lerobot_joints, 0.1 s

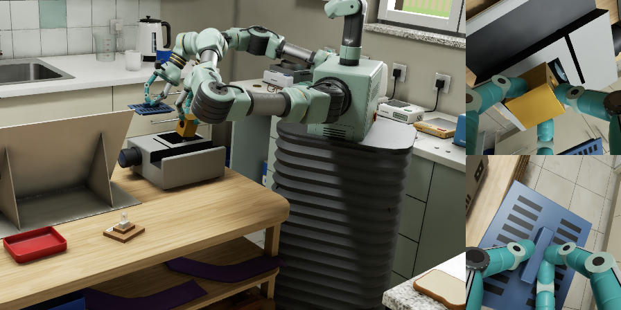R joints 105 2 -102 61 121 -61 113, 660 125 172, 35 45 -82, 79 -62 0, 7, tips 0 -18 145, 6 5 144, -5 6 143. L joints 96 55 -69 123 -139 135 79, 448 276 192, 27 4 -96, 43 89 16, 35, tips 0 21 144, 25 -12 146, -25 -12 146. Torso joints 320. Base. Camera -274 1824 703, 32 -88 -35, -93 -36 6
{"right_j1.pos": 104.7, "right_j2.pos": 2.4, "right_j3.pos": -102.0, "right_j4.pos": 61.5, "right_j5.pos": 120.9, "right_j6.pos": -61.2, "right_j7.pos": 113.2, "right_grip.pos": 5, "right_thumb_x.pos": 0.0, "right_thumb_y.pos": -17.8, "right_thumb_z.pos": 145.4, "right_index_x.pos": 6.4, "right_index_y.pos": 5.5, "right_index_z.pos": 143.8, "right_middle_x.pos": -5.2, "right_middle_y.pos": 5.7, "right_middle_z.pos": 142.6, "left_j1.pos": 95.9, "left_j2.pos": 55.0, "left_j3.pos": -68.8, "left_j4.pos": 122.8, "left_j5.pos": -139.0, "left_j6.pos": 135.1, "left_j7.pos": 79.1, "left_grip.pos": 25, "left_thumb_x.pos": 0.0, "left_thumb_y.pos": 21.3, "left_thumb_z.pos": 144.2, "left_index_x.pos": 25.3, "left_index_y.pos": -11.8, "left_index_z.pos": 145.5, "left_middle_x.pos": -25.3, "left_middle_y.pos": -11.9, "left_middle_z.pos": 145.6, "t1.pos": 320.4, "forward.pos": 0.0, "left.pos": 0.0, "turn_left.pos": 0.0}

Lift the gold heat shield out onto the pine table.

{"right_j1.pos": 104.7, "right_j2.pos": 2.4, "right_j3.pos": -102.0, "right_j4.pos": 61.4, "right_j5.pos": 121.0, "right_j6.pos": -61.2, "right_j7.pos": 113.2, "right_grip.pos": 14, "right_thumb_x.pos": 0.0, "right_thumb_y.pos": 14.2, "right_thumb_z.pos": 123.4, "right_index_x.pos": -7.7, "right_index_y.pos": -20.5, "right_index_z.pos": 125.8, "right_middle_x.pos": 5.9, "right_middle_y.pos": -17.2, "right_middle_z.pos": 127.6, "left_j1.pos": 97.4, "left_j2.pos": 66.2, "left_j3.pos": -67.3, "left_j4.pos": 133.3, "left_j5.pos": -139.1, "left_j6.pos": 136.8, "left_j7.pos": 79.9, "left_grip.pos": 15, "left_thumb_x.pos": 0.0, "left_thumb_y.pos": 20.5, "left_thumb_z.pos": 144.3, "left_index_x.pos": 15.9, "left_index_y.pos": -9.2, "left_index_z.pos": 142.4, "left_middle_x.pos": -14.5, "left_middle_y.pos": -8.8, "left_middle_z.pos": 142.0, "t1.pos": 320.4, "forward.pos": 0.1, "left.pos": 0.1, "turn_left.pos": 0.0}
